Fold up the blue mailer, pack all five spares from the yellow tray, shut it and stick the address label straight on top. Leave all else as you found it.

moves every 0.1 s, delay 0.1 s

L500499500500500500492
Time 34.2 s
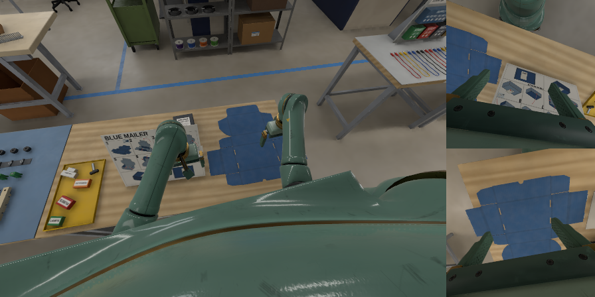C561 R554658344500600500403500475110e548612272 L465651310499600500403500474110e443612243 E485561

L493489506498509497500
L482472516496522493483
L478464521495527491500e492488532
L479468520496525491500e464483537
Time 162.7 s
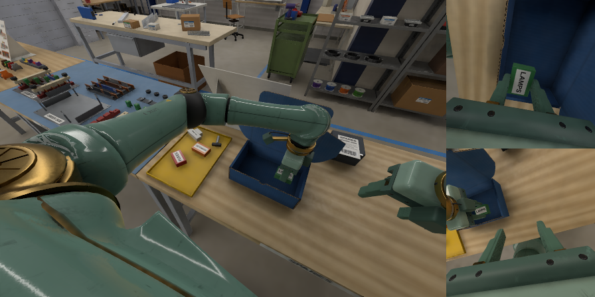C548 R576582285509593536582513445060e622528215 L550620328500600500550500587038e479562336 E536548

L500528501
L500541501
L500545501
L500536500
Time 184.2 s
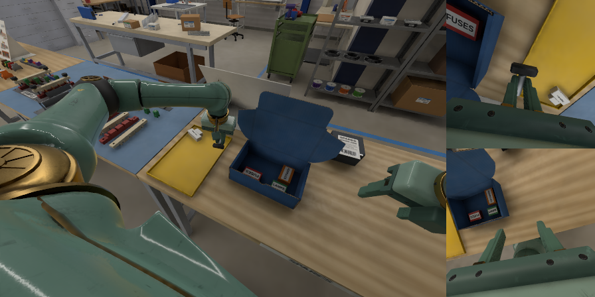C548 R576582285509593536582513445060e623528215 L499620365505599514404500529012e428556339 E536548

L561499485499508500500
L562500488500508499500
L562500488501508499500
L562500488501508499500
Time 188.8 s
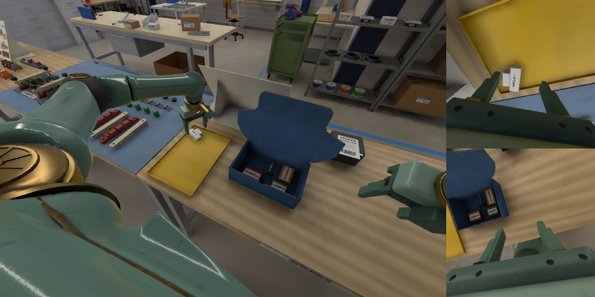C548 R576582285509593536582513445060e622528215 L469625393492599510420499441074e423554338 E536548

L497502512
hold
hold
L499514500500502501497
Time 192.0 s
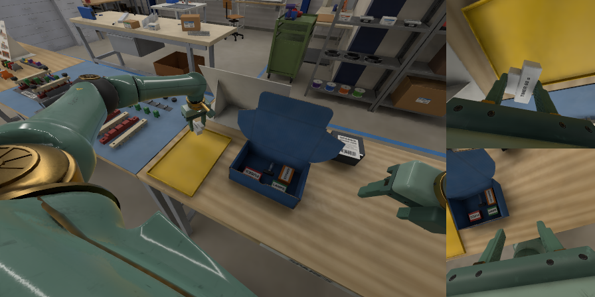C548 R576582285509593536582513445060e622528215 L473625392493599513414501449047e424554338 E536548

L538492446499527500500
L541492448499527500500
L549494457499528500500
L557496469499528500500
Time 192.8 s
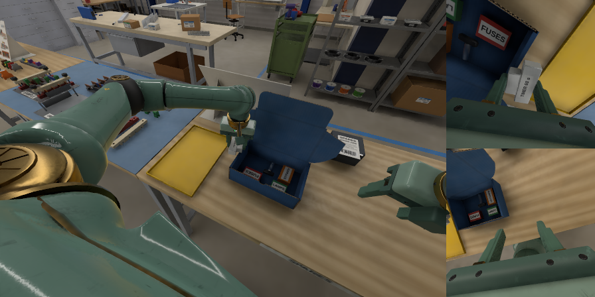C548 R576582285509593536582513445060e622528215 L516620360503599513404499528047e443557342 E536548

L538499496500515499500
L513499499
L500499500
hold
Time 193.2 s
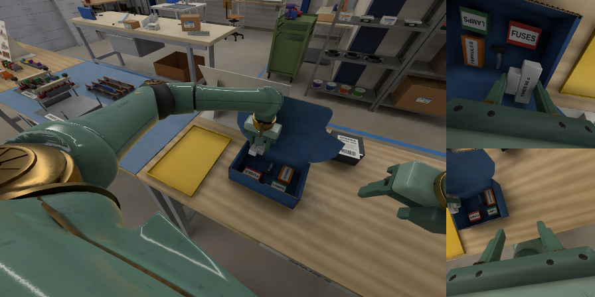C548 R576582285509593536582513445060e622528215 L533620358506599512413500549047e458559342 E536548

hold
hold
L500513500
L500527500501501500500
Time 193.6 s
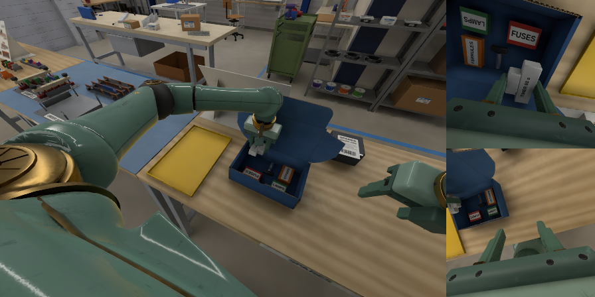C548 R576582285509593536582513445060e622528215 L533620358507599512413500549047e458559342 E536548

L500533500
L500532500
L499532499e504512496
L499530499e504512495
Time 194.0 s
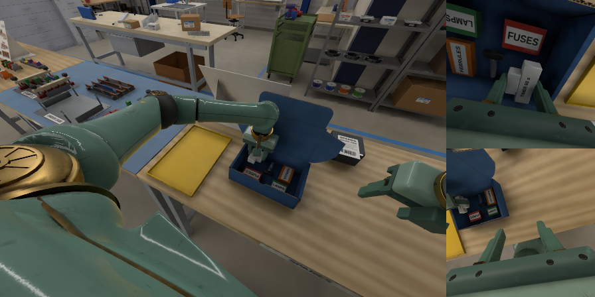C548 R576582285509593536582513445060e622528215 L533634358507599512413500550047e460566340 E536548

L500521499
L500512499500500500514
L499505500500500500510
hold
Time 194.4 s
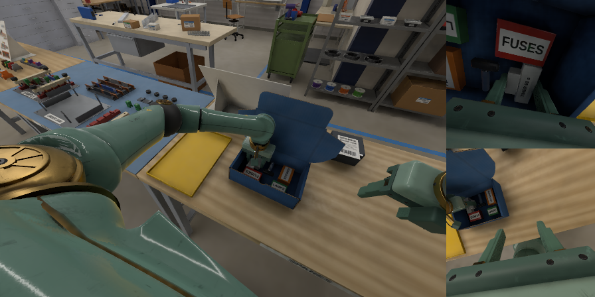C548 R576582285509593536582513445060e622528215 L533643358507599512413500550047e461571338 E536548

hold
hold
hold
E492499
E469498
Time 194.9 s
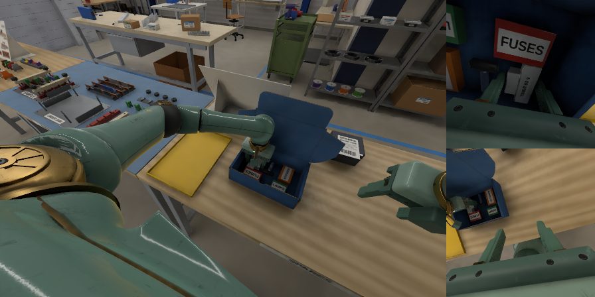C548 R576582285509593536583513445060e622528215 L533644358507599512413500550057e461571338 E536548

E442496
E426494
E432494
hold
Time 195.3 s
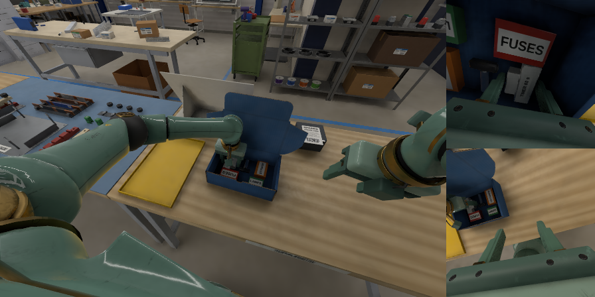C547 R561582302501593537593513466060e622529244 L502644363504599514404500528057e437571326 E523547

hold
hold
hold
hold
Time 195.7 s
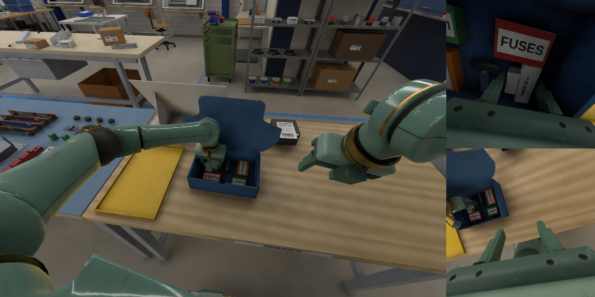C546 R553583308497593537596513476060e620529257 L488645362502599514402500518057e427571318 E517546

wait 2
R497502509497514507500 L499476492
R493504519495527514496 L496453486501502500500
R491504523494532517500 L491445485502510500500
R491504523494532517500 L486447486503518500497
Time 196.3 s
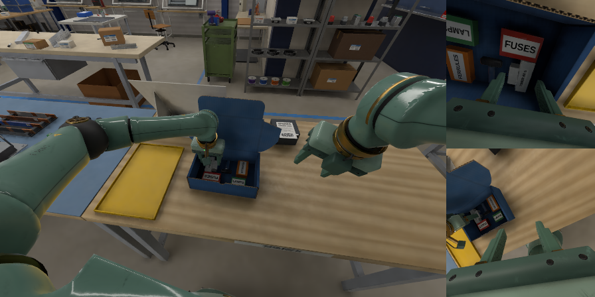C546 R551584312494594534588521456056e618529259 L487634359502599515402500519057e422567319 E517546

R492505523494532517500 L482452489505526500500
R492505524494532517497 L480459492506531501500
R491504524494532516500 L479466495507534501500
R492504524495532516500 L478471496507535501500
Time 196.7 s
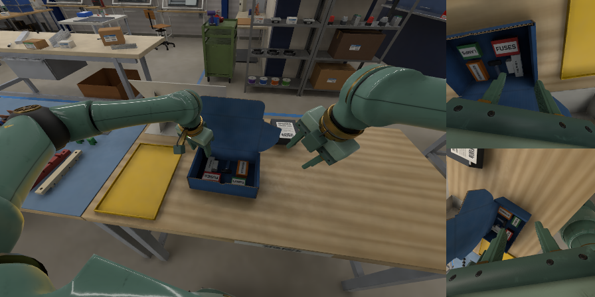C546 R547586324484594529543533416053e615531264 L479612354510597522419495558054e408557316 E517546

R492504524495532517500 L478473496507535500500
R493503527495530516497 L480474497508534500497
R498502540496522512500 L480475497508534500500
R503502553498514507500 L479475497508535501500
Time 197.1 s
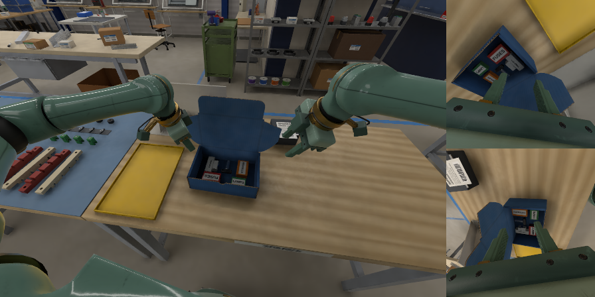C546 R544588336476592530493529405050e611534269 L469600353522594525459485590051e394553309 E517546

R507501558499506503500 L479476497508534501500
R509500554 L481477501507533500500
R506500533501500500500 L490482520505525500500
R503499511 L499488541504516500500
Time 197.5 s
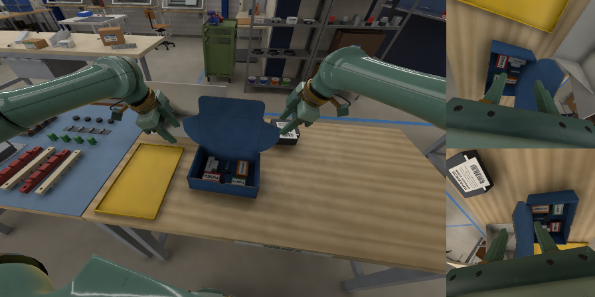C546 R547588359474592530483526405050e599538279 L461590353533592522507475597051e385550300 E517546

L506494553502508500500
L508499552
L506500533
hold
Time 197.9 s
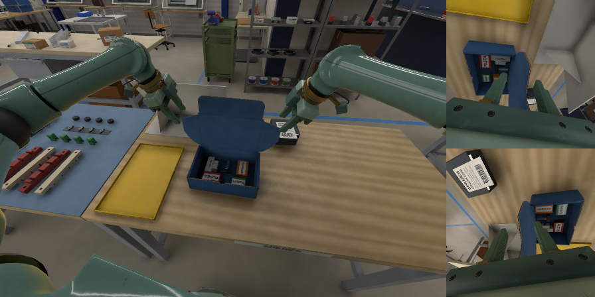C547 R547588361474592531483527405050e596539280 L463588374536591519517473595051e395552309 E517546

hold
hold
R500500500 L501500500
hold
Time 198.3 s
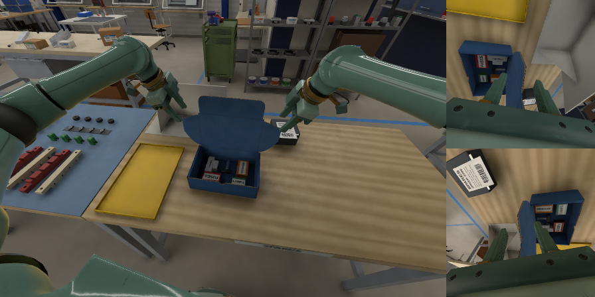C546 R548588361474591531483528405050e597539280 L463588375535591520517473595051e397552311 E517546

hold
L501499500
hold
hold
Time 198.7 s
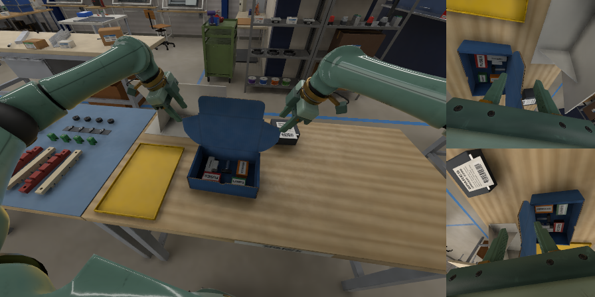C546 R547588361474592531484527405050e596539280 L463588375535591520517473595051e397552311 E517546

hold
R495510504500500500496 L505510502500500500496
R490521508 L510521505
R490526509500501500496 L511526507500500500496
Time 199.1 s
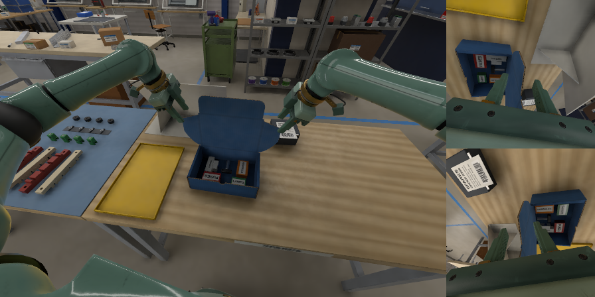C546 R546591362474592531484527405046e595540281 L465591376535591520517473595047e398553312 E517546

R492524508501501500496 L510524506
R495514504501500500496 L506514502501500500496
R498504501500500500496
R500499499500500500496 L499499499500500500496
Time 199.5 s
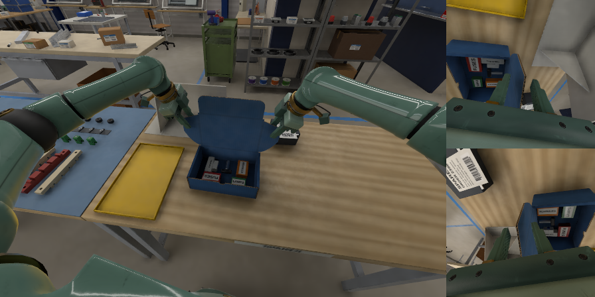C546 R543600365474591531483528405038e590545283 L469599378535591520517472595039e402557313 E517546

R500499499500500500496 L499500500500500500500
R501500500500500500496e501496499 L500500500500500500496
R500500500500500500496 Le499496501
R500499499501500500496 L500499499500500500496
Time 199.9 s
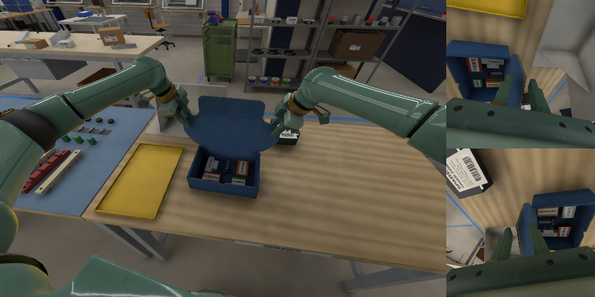C546 R543600365474591531483527405032e590545283 L468599378535591520517473595031e402557313 E517546

R500499499501500500496
R500499499500500500496 L500499499500500500496
R500499500500500500496
R500499500500500500496 L500499500500500500496
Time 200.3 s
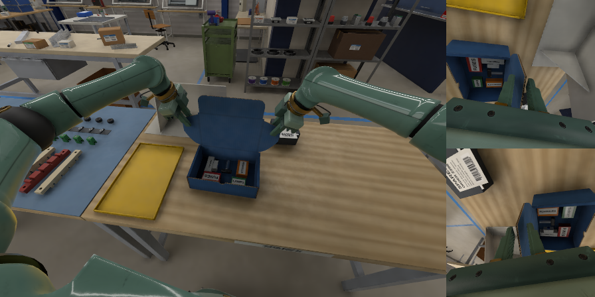C546 R543599365474591532483528405022e591544283 L468599378535591520517473595023e402556313 E517546

R500500499500500500496
R500500499500500500496 L500499499500500500496
R500500499500500500496 L500500499
R500499499500500500496 L500500499500500500496
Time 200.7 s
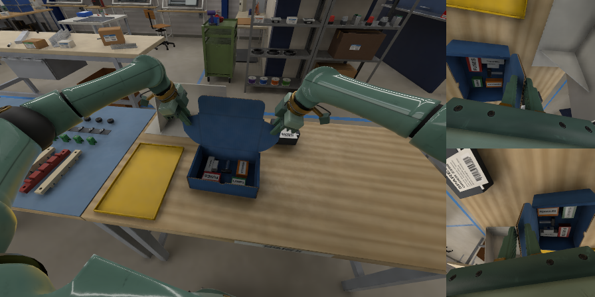C546 R543599365474591532483528406014e591544283 L468599378535591520517473595015e402556313 E517546

R500499500500500500496
R500499500500500500497 L500500499501500500497
R500499499500500500497
L500500500500500500497
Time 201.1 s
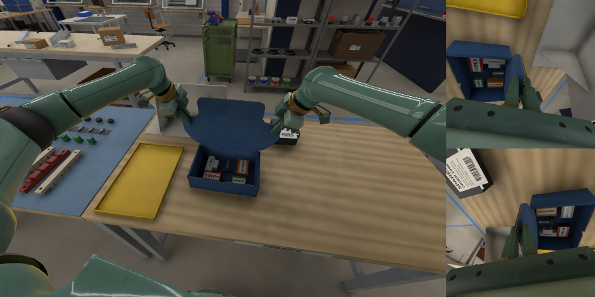C546 R543599365474591531483528405008e590544283 L468599378535591520517472595008e401556313 E517546

R500499500500500500497
hold
L500499499501500500497
hold
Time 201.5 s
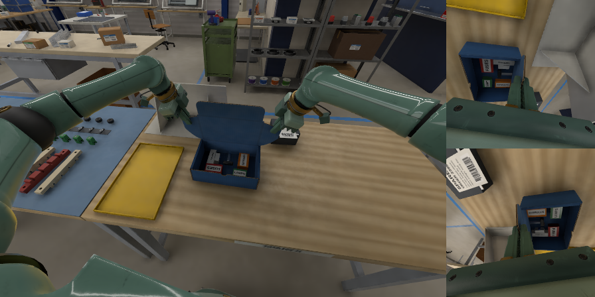C546 R543599365474592531483527405002e590544283 L468599378535591520517473595002e402556313 E517546

R500500498501502500500 L500499498500498499500
R499503488502515503500 L497503488500486496505
R498506477503528507500 L494506477500473492500
R494507471504533509500 L496507470500467490500
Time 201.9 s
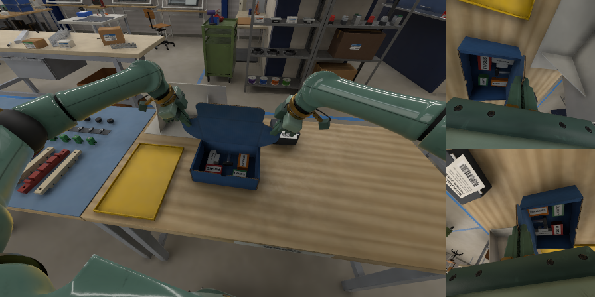C547 R542600361476590536468528409002e593544281 L468600375536590526501472596002e399556311 E517546

R491507472504534510500 L499507470499466490500
R489507480503535511500 L502508476498465489500
R488507487502536511500 L506507483497464489500
R487506491502536511500 L509507487496464489500
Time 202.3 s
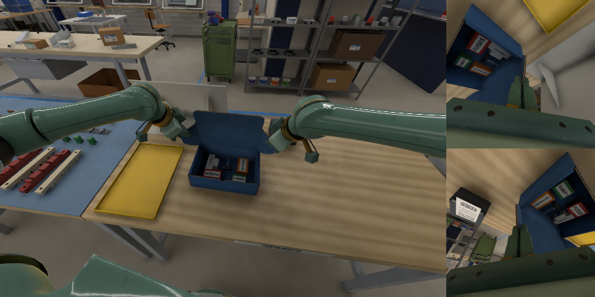C546 R539603352486584553423524441002e601541277 L468602364532583545448475582002e389557303 E517546

R486505492502536512500 L510506488497465488500
R486505494502536513500 L512506489497465487500
R485504496502535512500 L514505490497465487500
R484503499502535512500e468501515 L515505493497465487500
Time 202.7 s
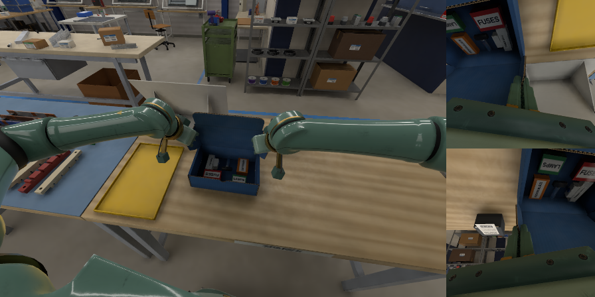C546 R533604349503580561401509493002e595542281 L472604360518579558409490541003e392561305 E517546

R485504499504533512500 L514505494499468488500
R489509494510519506500 L509511490507482491500
R494515488517505499500 L503516486516495494500
R495518485520500497500 L500519484519500496500
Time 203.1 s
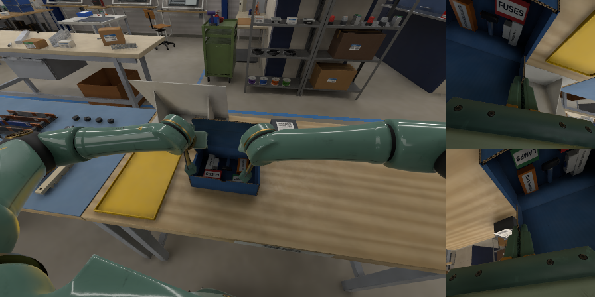C546 R529607347517572567405494531003e584544286 L475606357507571570400506504003e400567309 E517546

R495518487520499496500 L500520486519501496500
R495519489520499495500e493540496 L500521487519501497500
R495520490520499495500e495553490 L500521488520501497500
R496520491520499495500e494557484 L500522489520501497500e502520488
